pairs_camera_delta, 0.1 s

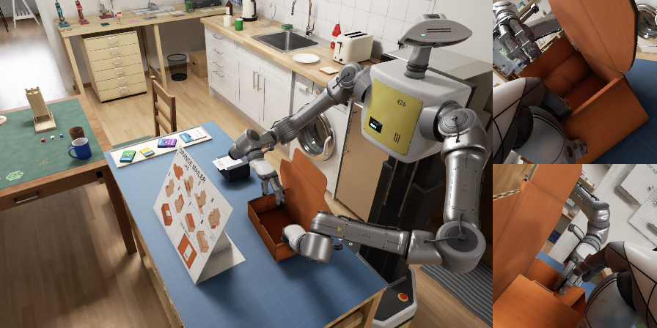R 97 120 1284, 17 96 22, 35 15 -92, 104, tips 9 -12 132, 25 112 135, 7 112 135, -11 43 71. L 158 288 1204, -10 65 75, 33 73 -60, 3, tips 18 -44 132, 25 -64 135, 6 -63 135, -11 -47 60. Base. Camera 992, -1 -81 -59

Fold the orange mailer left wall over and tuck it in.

R: position x=-4 y=-4 z=+5 rotation rx=-0.2 ry=+0.1 rz=-0.2 grip=-2 thumb thumb_x=+1 thumb_y=+6 thumb_z=+2 index index_x=+0 index_y=-6 index_z=+1 middle middle_x=+0 middle_y=-3 middle_z=+0 ring ring_x=+0 ring_y=+0 ring_z=+0 | L: position x=+2 y=+9 z=+6 rotation rx=+0.6 ry=+0.8 rz=-1.6 grip=-3 thumb thumb_x=+4 thumb_y=-34 thumb_z=-19 index index_x=-2 index_y=+19 index_z=-8 middle middle_x=-1 middle_y=+17 middle_z=-9 ring ring_x=+0 ring_y=+1 ring_z=+0 | base forward=+0 left=+0 turn_left=+0.0
